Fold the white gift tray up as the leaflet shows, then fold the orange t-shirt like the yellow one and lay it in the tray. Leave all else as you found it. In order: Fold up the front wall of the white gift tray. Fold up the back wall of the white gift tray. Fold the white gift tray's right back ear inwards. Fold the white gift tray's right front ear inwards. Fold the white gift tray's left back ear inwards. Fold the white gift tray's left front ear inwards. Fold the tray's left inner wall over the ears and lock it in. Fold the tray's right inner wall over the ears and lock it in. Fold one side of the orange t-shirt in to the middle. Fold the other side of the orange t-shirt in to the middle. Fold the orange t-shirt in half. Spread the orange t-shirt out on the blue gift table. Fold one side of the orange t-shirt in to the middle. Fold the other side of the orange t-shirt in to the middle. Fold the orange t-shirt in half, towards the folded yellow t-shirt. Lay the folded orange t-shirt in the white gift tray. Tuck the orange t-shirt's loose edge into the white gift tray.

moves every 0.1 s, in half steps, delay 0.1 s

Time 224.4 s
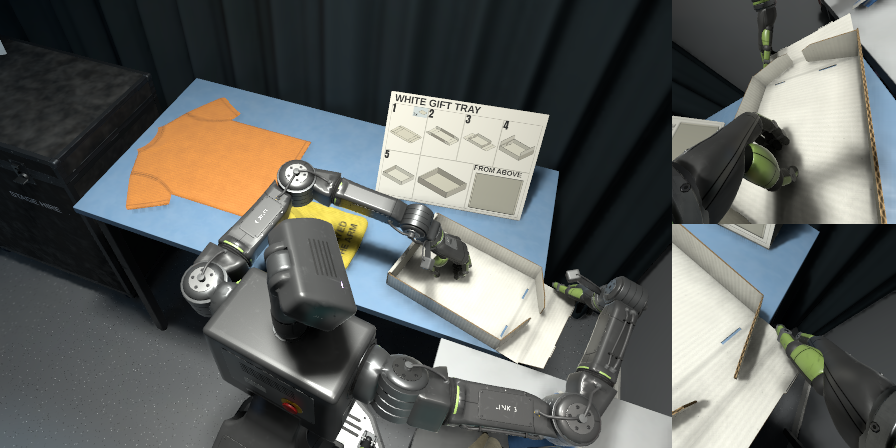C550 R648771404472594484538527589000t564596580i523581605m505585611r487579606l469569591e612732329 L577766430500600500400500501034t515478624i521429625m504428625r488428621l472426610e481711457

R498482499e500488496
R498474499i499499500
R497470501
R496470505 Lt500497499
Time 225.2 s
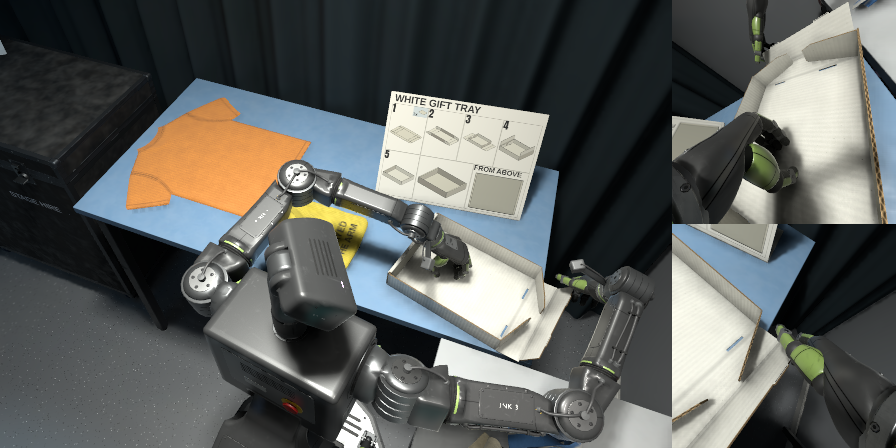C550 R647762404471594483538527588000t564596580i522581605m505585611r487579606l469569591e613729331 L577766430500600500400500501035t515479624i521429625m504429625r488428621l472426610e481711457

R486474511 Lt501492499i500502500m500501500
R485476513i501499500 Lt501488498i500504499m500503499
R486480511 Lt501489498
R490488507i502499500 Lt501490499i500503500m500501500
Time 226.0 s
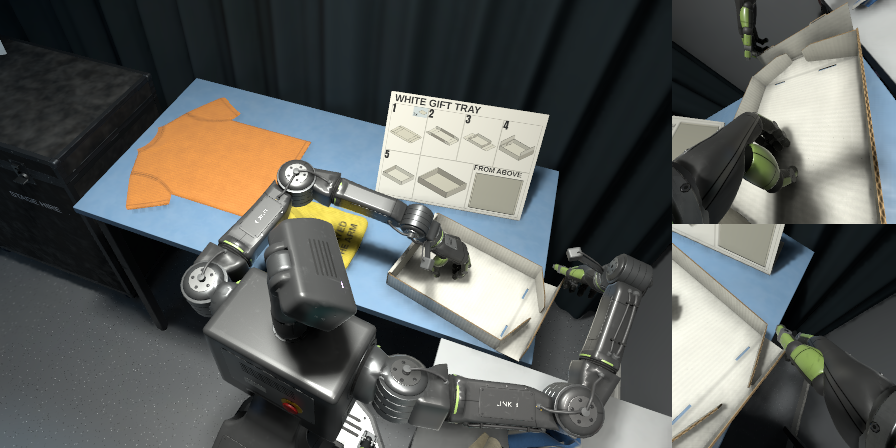C550 R643755407471594484538527588000t564596580i523579605m505585611r487579606l469569591e613728332 L577766430500600500400500501031t515478624i521432625m504431625r488428621l472426610e480711457

Ri501501500 Lt500497500i500498500
R495496506i501501500 Lt500498500
R492492507
R486486511i501501500 Lt501496500i500499501
R480482515 Lt501493499i500501500m500501500
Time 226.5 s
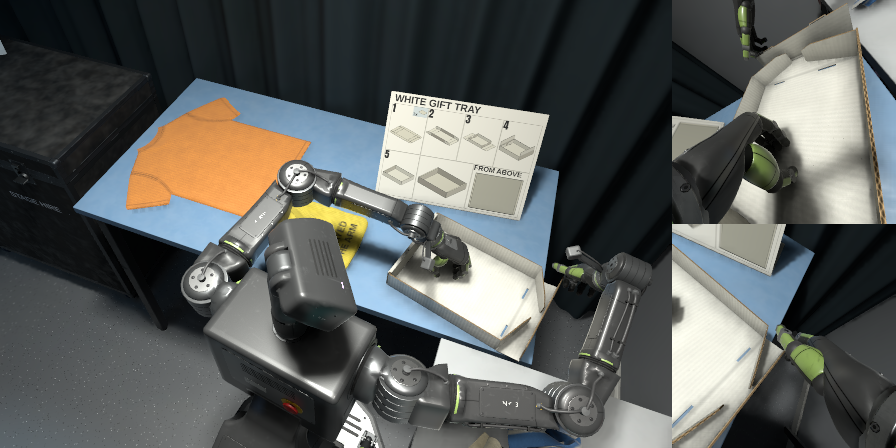C550 R643754407471594484538527588000t564596580i523580604m505585611r487579606l469569591e613728333 L577766430500600500400500501032t515478624i521432624m504430625r488428621l472426610e481711457

R476482518i501502500 Lt501492499
R476486518 Lt501493499
R476490518i499500500m501500500 Lt501494499
R475490519 Lt501495500i500500501m500499500
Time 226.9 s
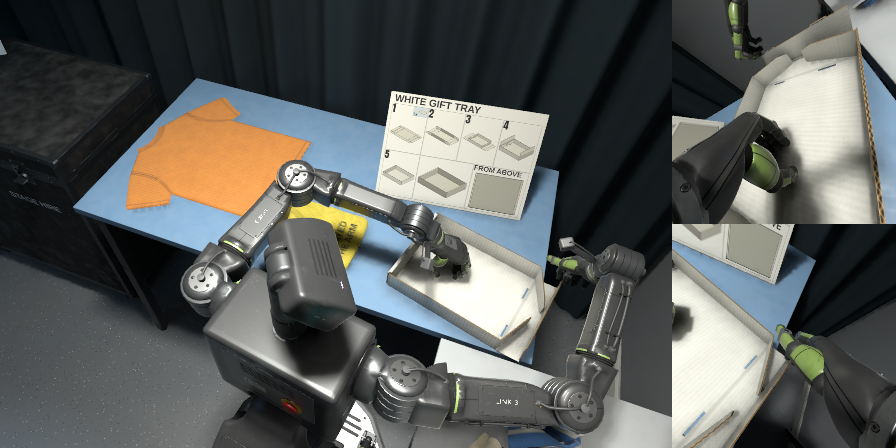C550 R638750410472595484538527588000t564596580i524581604m504584611r487579606l469569591e613728334 L577766430500600500400500501031t515478624i521431625m504431625r488428621l472426610e480711457

R475492519 Lt501496500
R476494518
R482496514 Li500499500
R482496514 Lt500497500i500498500
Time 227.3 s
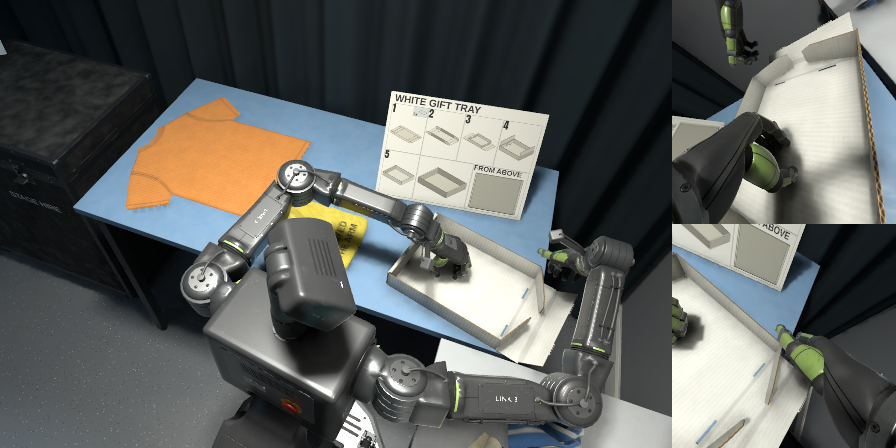C550 R633749414472594484538527589000t564596580i523581604m505584611r487579606l469569591e613728337 L577766430500600500400500501032t515478624i521432625m504430625r488428621l472426610e480711457

R482498514 Lt500498500
R485498513
R489500508
R493500506 Lt501497500
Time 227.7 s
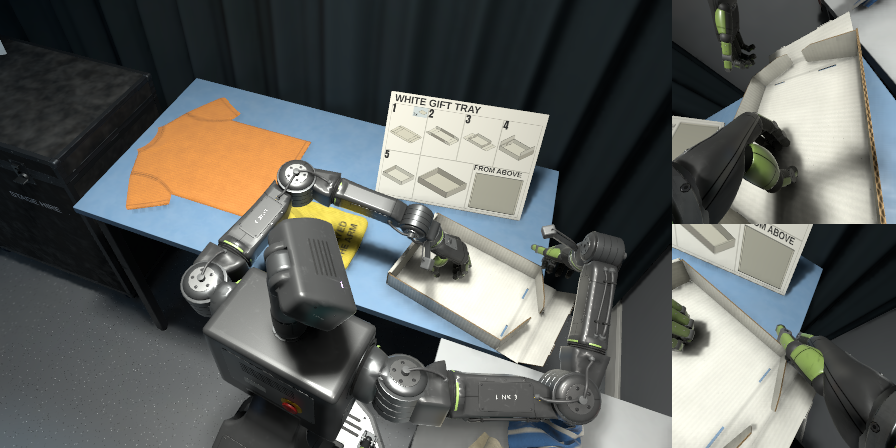C550 R630749417472594484538527589000t564596580i523581604m505584611r487579606l469569591e613728338 L577766430500600500400500501032t515478624i521432625m504430625r488428621l472426610e481711457

Lt501496500i500499500
R497498501
hold
hold
R499500493502504496500 Lt501495499
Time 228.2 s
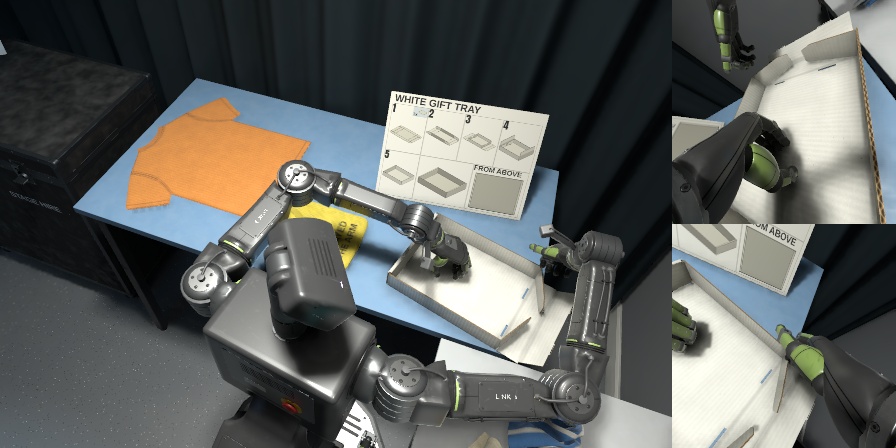C550 R629749417471594484538527589000t564596580i523581604m505584611r487579606l469569591e613728338 L577766430500600500400500501032t515478624i521431625m504430625r488428621l472426610e481711457

R499502484503508493500
R497502470504512486500 Li500500501
R495504458507518481500 Lt501493499i500501500m500501500
R496504452508520477500 Lt501491499i500502500
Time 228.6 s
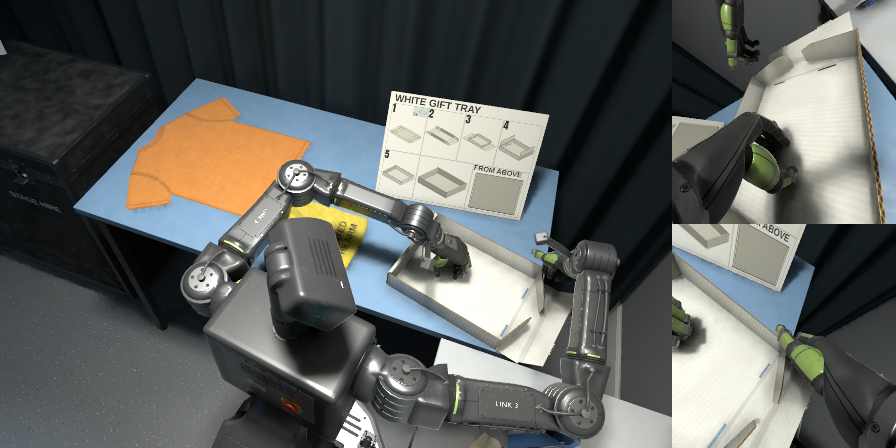C550 R629749412478597488546521586000t564596580i523581604m505584611r487579606l469569591e613728332 L577766430500600500400500501032t515478623i521432625m504430625r488428621l472426610e481711457

R495504449509522476500 Li500501500
R493504453508522477500 Lt501492500
R494506455509520480500 Lt501494500
R496504467507514486500 Lt501495500i500500501m500499500
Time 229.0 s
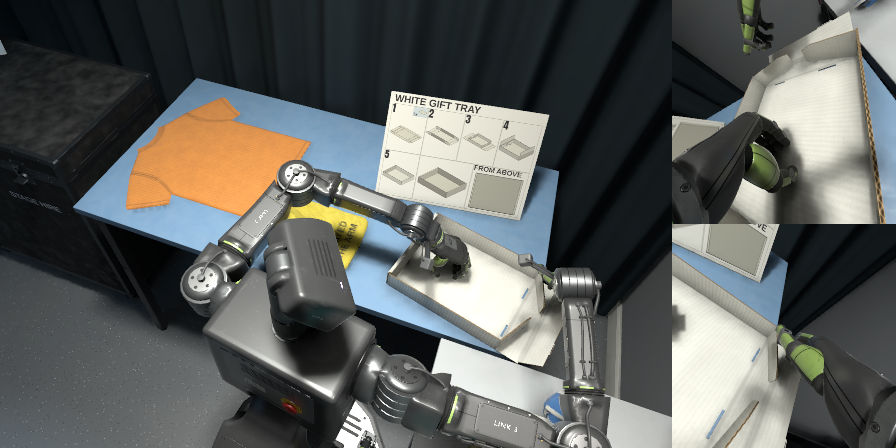C550 R629751402495600497562505578000t564596580i523581604m505584611r487579606l469569591e609725314 L577766430500600500400500501031t515477624i521432625m504431625r488428621l472426610e480711457

R496502480503508493500 Lt500497500i500499500
R497502492 Lt500498500i500498500
hold
R499500502498500499500 Lt501499500
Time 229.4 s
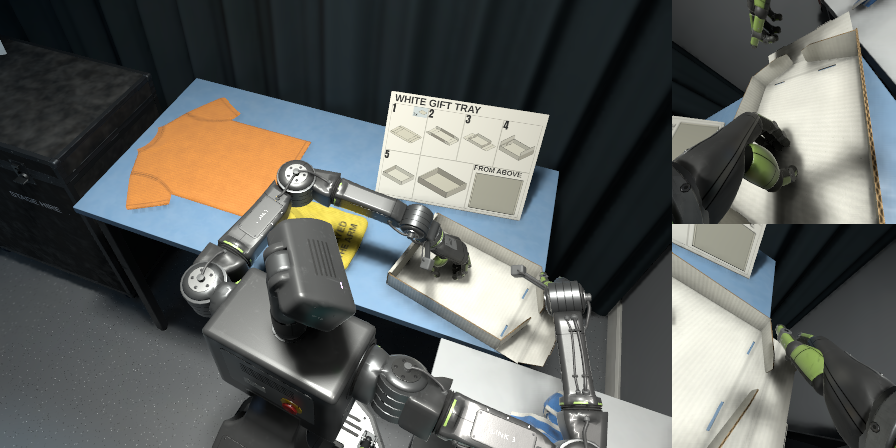C550 R628751397500600500567500574000t564596580i523581604m505584611r487579606l469569591e606722306 L577766430500600500400500501031t514477624i521432625m504430625r488428621l472426610e480711457

hold
Lm500499501
Ri500500501 Lt501498500
Rt507491506i500502507m500501501
Rt512463524i499510516m500504504r500504505l500502503
Rt495432540i498523517m499514511r500513512l501510511
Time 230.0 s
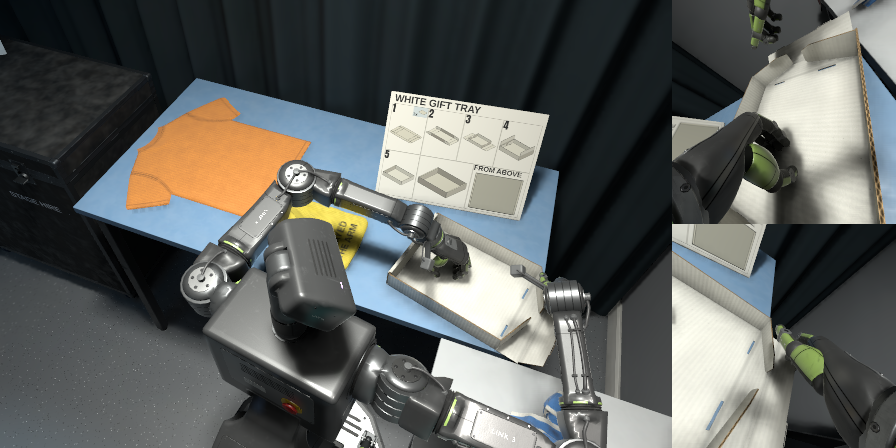C550 R629751397500600500567500574000t565594581i523581607m505584611r487579606l469569591e606722306 L577766430500600500400500501031t515477624i521432625m504430625r488428621l472426610e481711457

Rt457412537i498522510m499516511r501521514l502526513
Rt443429521i499509504m499515508r501518509l503531507
Rt460458503i499500501r501514504l502522499
Rt484481496i500499500m500504501r500507501
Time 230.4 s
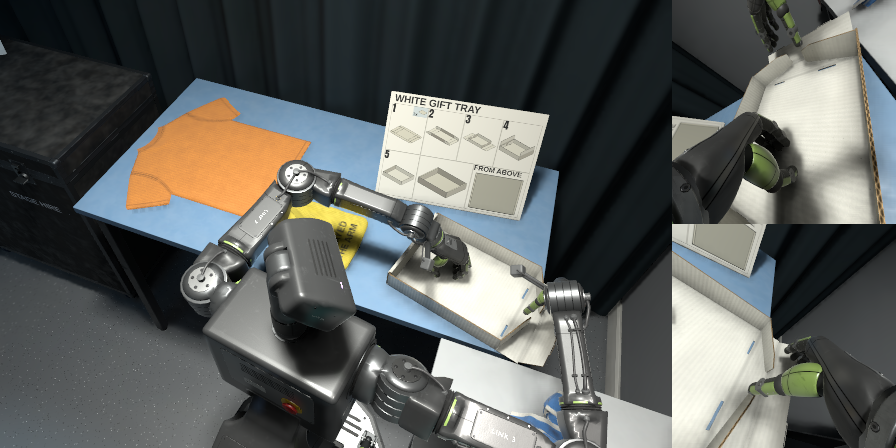C550 R629751397500600500567500574083t537506626i521606624m504602624r487600621l471596605e606722306 L577766430500600500400500501031t515477624i521432625m504430625r488428621l472426610e481711457

Rt491493498
R501500503t494501500i500499500m500499500r500496500l501500500
R502506501t496508502i500499500m500497500
R502514501t499503501m500496500
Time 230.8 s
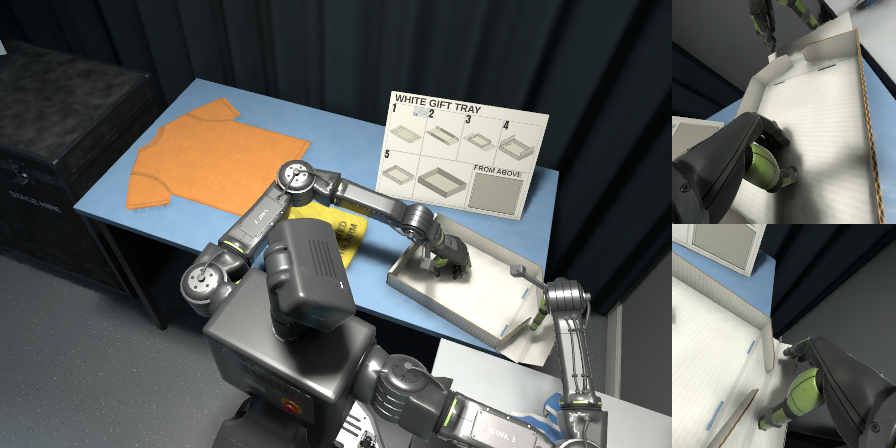C550 R629751397500600500567500574096t516489623i521601626m504606625r487605622l472601604e606722306 L577766430500600500400500501031t515477624i521432625m504430625r488428621l472426610e481711457

R503524499t500505501m500498500
R503530499t500499500m500498501
R500530500
R496526503m500499500
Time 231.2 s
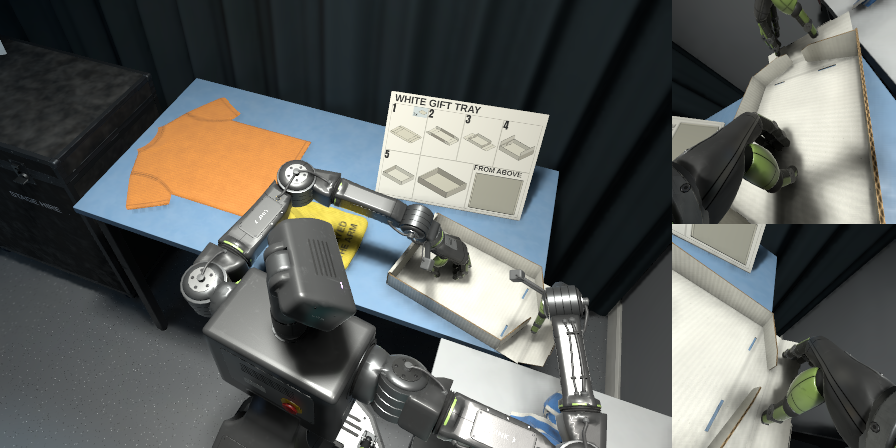C550 R629756397500600500567500574090t515495625i521597627m504602625r488602622l473600605e605721304 L577766430500600500400500501032t515477624i521432625m504430625r488428621l472426610e481711457

R491520509
R485514513
R479508517
R475502519
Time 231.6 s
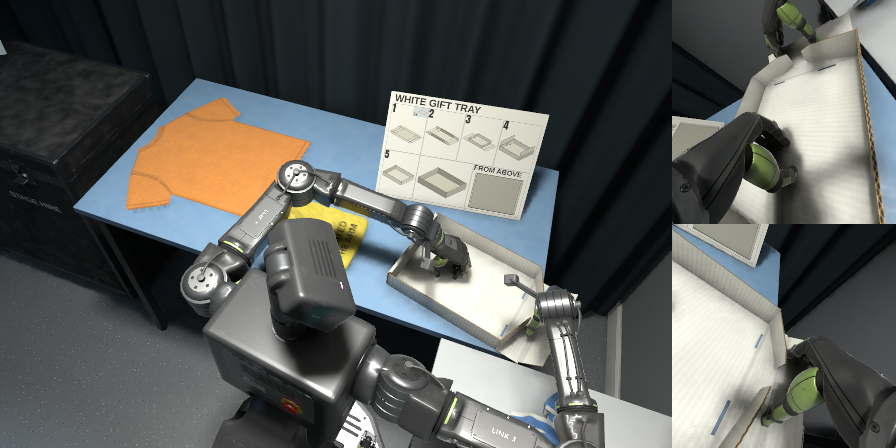C550 R628761398500600500567500574091t515493625i521597627m504601625r488602622l473600605e606722305 L577766430500600500400500501032t515477624i521432625m504430625r488428621l472426610e481711457

R472500522
R468500527
R468498527
R466498526
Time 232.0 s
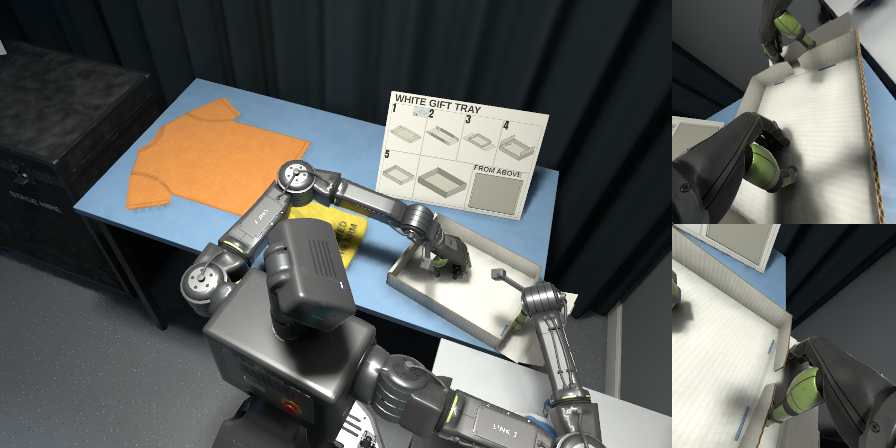C550 R622762403500600500567500574091t515493625i521597627m504601625r488602622l473600605e608724309 L577766430500600500400500501032t515477624i521432625m504430625r488428621l472426610e481711457

R468498525
R472500522
R475500519
R476500518
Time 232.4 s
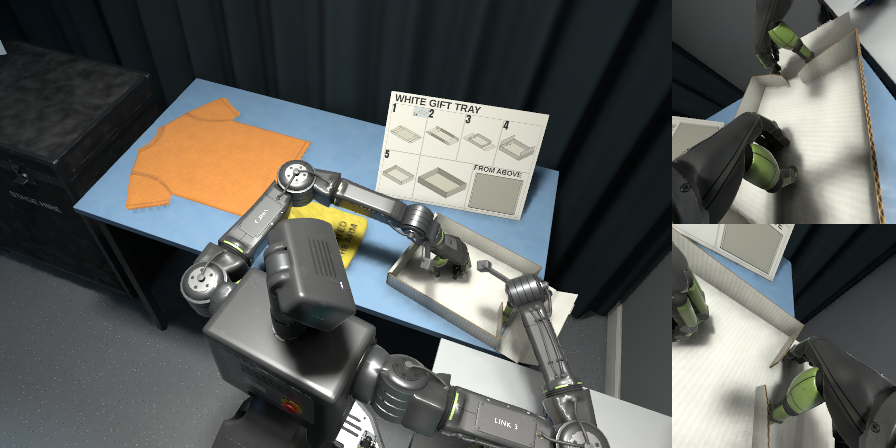C550 R615761408500600500567500574091t515493625i521597627m504601625r488602622l473600605e610727315 L577766430500600500400500501032t515477624i521432625m504430625r488428621l472426610e481711457

R478500518i500505498e507502519
R479500517t500499500i501506498
R485498513i501507498
R490500507500500500500i501507497
